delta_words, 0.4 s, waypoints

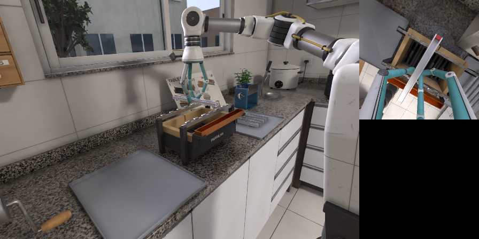R 44 196 746, -3 100 -3, 71 4 70, 13, tips 0 -19 199, 6 8 196, -4 8 196. Base. Camera 421, -2 35 94, 100 7 0

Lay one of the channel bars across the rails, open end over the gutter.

R left 52 down 22 near 50 tipaway 0 close 13t500517494i491490495m509489495 B500500500
